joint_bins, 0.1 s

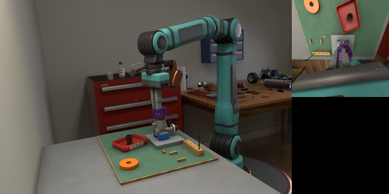R joints -28 -7 106 0 82 -167, 519 247 157, 0 0 -100, 27 -96 0, 11. Camera 803 1072 372, -28 -94 -20, -95 30 -8

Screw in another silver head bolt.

128 128 128 128 128 128 26
